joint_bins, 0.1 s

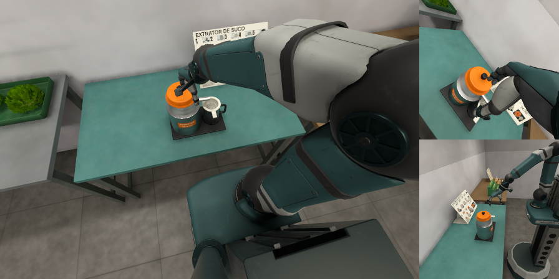R joints -15 -10 136 17 0, 444 117 353, 0 0 -100, 97 25 0, 76, tips 15 1 124, 21 92 125, 4 92 126. Torso joints 676. Base. Head -14 63. Camera 1 157 848, 44 -11 -89, -25 -97 0

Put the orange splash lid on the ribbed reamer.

done
